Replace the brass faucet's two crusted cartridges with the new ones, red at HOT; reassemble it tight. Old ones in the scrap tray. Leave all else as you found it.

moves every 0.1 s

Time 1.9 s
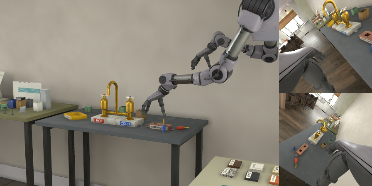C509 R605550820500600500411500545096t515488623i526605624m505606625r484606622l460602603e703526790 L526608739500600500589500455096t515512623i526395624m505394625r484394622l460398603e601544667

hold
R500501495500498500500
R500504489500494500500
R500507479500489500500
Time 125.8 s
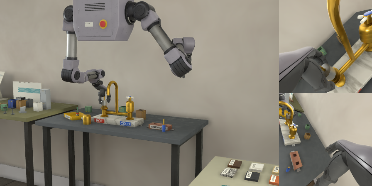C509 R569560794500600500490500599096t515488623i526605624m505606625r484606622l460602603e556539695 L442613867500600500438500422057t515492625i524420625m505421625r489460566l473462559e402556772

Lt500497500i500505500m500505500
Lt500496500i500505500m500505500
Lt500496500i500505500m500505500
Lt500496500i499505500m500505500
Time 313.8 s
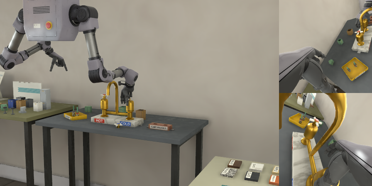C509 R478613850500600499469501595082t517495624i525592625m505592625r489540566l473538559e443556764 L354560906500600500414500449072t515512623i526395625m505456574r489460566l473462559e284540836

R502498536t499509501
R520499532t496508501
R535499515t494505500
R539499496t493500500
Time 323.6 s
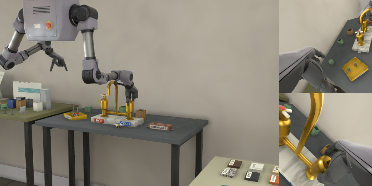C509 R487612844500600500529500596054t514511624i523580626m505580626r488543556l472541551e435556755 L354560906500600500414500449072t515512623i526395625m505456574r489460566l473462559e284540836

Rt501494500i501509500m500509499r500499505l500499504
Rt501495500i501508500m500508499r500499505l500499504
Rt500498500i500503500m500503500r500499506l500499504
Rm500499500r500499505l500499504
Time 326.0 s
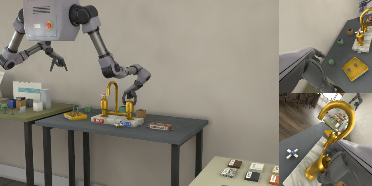C509 R487612844500600500409500542054t515511624i524582626m505580625r489540566l473538560e462549776 L354560906500600500414500449072t515512623i526395625m505456574r489460566l473462559e284540836

Rt500499500i500495500m500495500
Ri500495500m500498500
Ri500495500m500501500
Rt500501500i500499500m500499500
Rt501518498i499492498m500491497r500500499l500500499
Rt503536492i499483496m500482494r500500497l500500497
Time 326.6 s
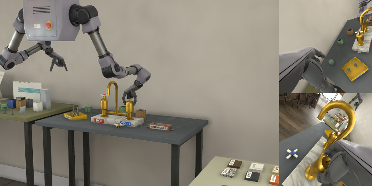C509 R487612844500600500409500542050t515512624i523577626m505576625r489540566l473538560e462549776 L354560906500600500414500449072t515512623i526395625m505456574r489460566l473462559e284540836

Rt504547485i498476494m500477492
Rr500500497
R500499500500503500500t505546484i498475493m500476492r500500497l500500498
R500500500500520500500t505546484l500500498
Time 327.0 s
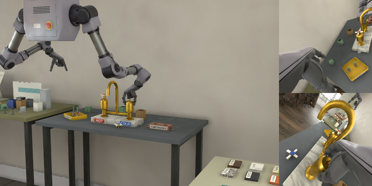C509 R487612844500600499412500547047t514514624i523576625m505575625r489541561l473538556e461550776 L354559906500600500414500449072t515512623i526395625m505456574r489460566l473462559e284540836

R500500500500539500500r500500497l500500498
R500500500501547500500l500500498
R501500500501547500500t509546484r500501497l500501498
R501499500501530500500
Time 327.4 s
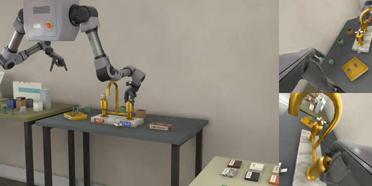C509 R487612844499600500456500590045t506515624i523575625m505576625r488541558l473538553e455553760 L354560906500600500414500449072t515512623i526395625m505456574r489460566l473462559e284540836

R501499500501512499500t514546484m500475491r500501498l500501498
R502499501500503499500
Rt519546484r500501498l500501498
R502499501500504500500
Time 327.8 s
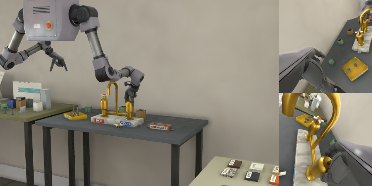C509 R487612844499600500459500591045t506515623i523574625m505576625r488542556l472539551e454553758 L354559906500600500414500449072t515512623i526395625m505456574r489460566l473462559e284540836

R502499500500515499500t520546484r500501499l500501499
R501499500500526499500
R500499499500520500500t521546483i498476493
R500499499500510500500
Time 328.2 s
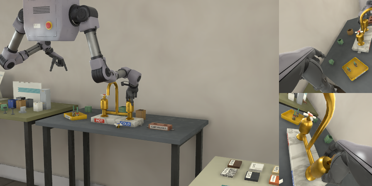C509 R487612844499600501479499598044t502515623i523574625m505575625r488543556l472540551e449554755 L354559906500600500414500449072t515512623i526395625m505456574r489460566l473462559e284540836

Rt527547483
hold
Rt519537491i498482496m500481494
Rt508513499i499494499m500493498
Rt500499500i500501500m500500501
Rm500501500
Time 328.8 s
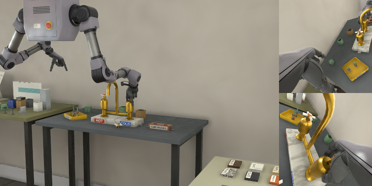C509 R487612844499600501481499598046t502515623i523575625m505576626r488543556l472540551e449554755 L354559906500600500414500449072t515512623i526395625m505456574r489460566l473462559e284540836

Rt501499500
Ri500500499m500500499
Rt501498500i500502500m500502500
Rt505494500i501506500m500505499r500499503l500499502
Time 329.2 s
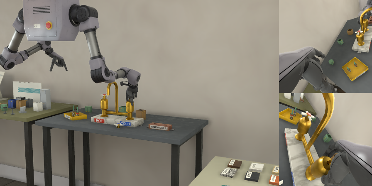C509 R487612844500600500484500599051t502513623i523578625m505579626r488543556l472540551e448554755 L354560906500600500414500449072t515512623i526395625m505456574r489460566l473462559e284540836

Rt510493500i501511500m500509499r500499505l500499504
Rt510493501i501512500m500510499r500499505l500499505
Rt507495501i501509500m500508500r500499506l500499505
Rt504498501i500503500m500504500r500499505l500499504
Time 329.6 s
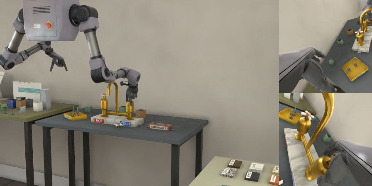C509 R488612844500600500484500599070t513504624i524591625m505589625r488541562l473539556e448554755 L354560906500600500414500449072t515512623i526395625m505456574r489460566l473462559e284540836

Ri500499500m500500501r500499504l500499503
R500494500m500499500
R500486500
R500476500r500500501l500500501
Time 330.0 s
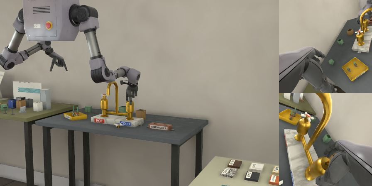C509 R488609844500600500484500599070t514504624i524590625m505590625r489540565l473538559e448554754 L354560906500600500414500449072t515512623i526395625m505456574r489460566l473462559e284540836

R500469500
R500474500
R500482499
R499491500
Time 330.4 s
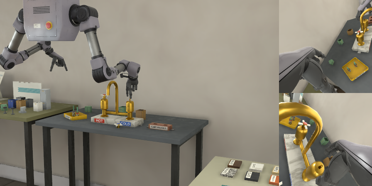C509 R488599844500600500484500599070t514504624i524590625m505589625r489540566l473538560e451553752 L354560906500600500414500449072t515512623i526395625m505456574r489460566l473462559e284540836

hold
hold
hold
hold
Rt500498501i500502501m500494499
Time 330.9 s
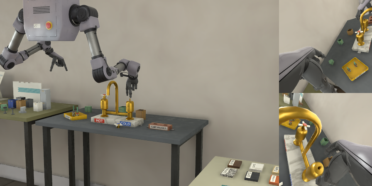C509 R487598844500600500484500599070t514504624i524590625m505589625r489540566l473538560e451553752 L354560906500600500414500449072t515512623i526395625m505456574r489460566l473462559e284540836

Rt501493501i501507501m500475490
Rt501488500i501512500m500461472
Rt500487498i501512499m500464458
Rt500491498m500480466
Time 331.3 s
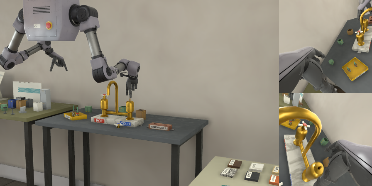C509 R487598844500600500484500599069t515492624i526602625m505550597r489540566l473538560e451553752 L354560906500600500414500449072t515512623i526395625m505456574r489460566l473462559e284540836

hold
Rm500498493
Rm500499494
R500500499t500501500i499496501m500500495
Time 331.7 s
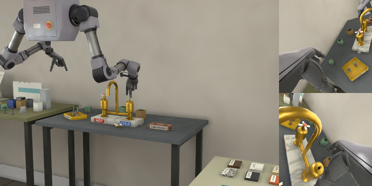C509 R487598844500600500484500599071t515488623i526605625m505543576r489540566l473538560e451553752 L354560906500600500414500449072t515512623i526395625m505456574r489460566l473462559e284540836

R498502495t500505501i499492501
R494505490t500508501i499490501
R487511481500501500500t500510501i499490500
R482516472501501500500t500510501i499490500
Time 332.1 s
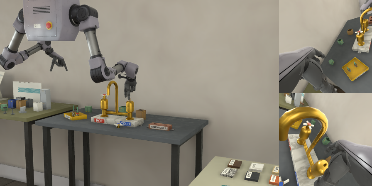C509 R483601838500600501485499599055t515498624i525592626m505544574r489540566l473538560e448553747 L354559906500600500414500449072t515512623i526395625m505456574r489460566l473462559e284540836

R479519467501502500500t500510500i499490500
R478521466501502500500t500511500i499489500
R477526469501502500500t500511500i499489500
R478532472501502500500t500511500i499489500
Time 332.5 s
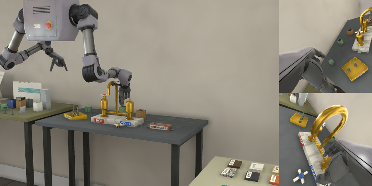C509 R475610825500600502487498599038t515509625i523580626m505544574r489540566l473538560e439551732 L354560906500600500414500449072t515512623i526395625m505456574r489460566l473462559e284540836

R484538480501501500500t500510500i499490500
R489542488501501501500t500509500i500495500
R494542494501502501500t500508500i500496500
R497539498501502500500t500507498i499488497m500500499r500500499l500500499
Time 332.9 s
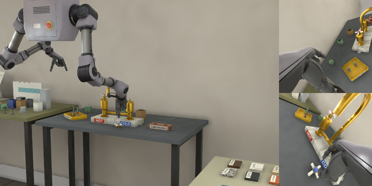C509 R470629819499600504490496599020t515522625i523570626m505544574r489540566l473538560e433551731 L354560906500600500414500449072t515512623i526395625m505456574r489460566l473462559e284540836

R500529499t500499500i500499500m500500501r500499500l500499500
R500517500t500501500m500500501
R500508500t500500501
R500502500
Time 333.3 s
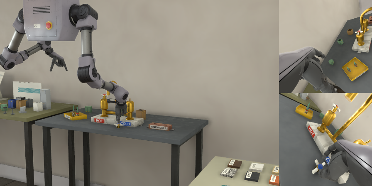C509 R470636819499600504491496599018t515523624i522570626m505544575r489540566l473537560e432552735 L354560906500600500414500449072t515512623i526395625m505456574r489460566l473462559e284540836

Rm500500499l500501500
hold
R500501500
R501504499501499500500r500501500
R501509499501497500500
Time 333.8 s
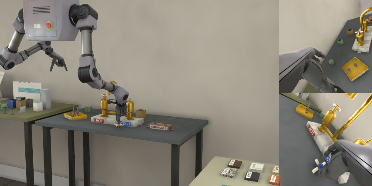C509 R470637819499600505489495599018t515523625i522570626m505544574r489540566l473538560e433552735 L354560906500600500414500449072t515512623i526395625m505456574r489460566l473462559e284540836

R501514499
R501516500
R500515500
R500511500
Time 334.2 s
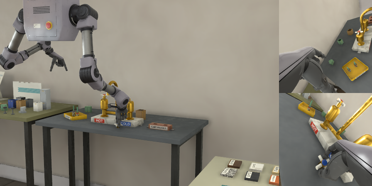C509 R470643818499600505488495599018t515523625i522570626m505544574r489540566l473538560e434553738 L354560906500600500414500449072t515512623i526395625m505456574r489460566l473462559e284540836

R500506501
hold
R500500499
hold
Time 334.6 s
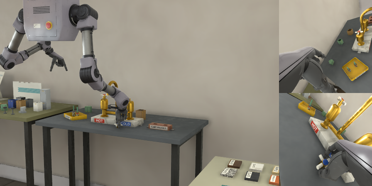C509 R470645819499600505488495599018t515523625i522570626m505544574r489540566l473538560e435553739 L354560906500600500414500449072t515512623i526395625m505456574r489460566l473462559e284540836

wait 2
Rt500504500i500496500
Rt500506500i500494500
Rt500506500i500494500
Rt500505500i500494500
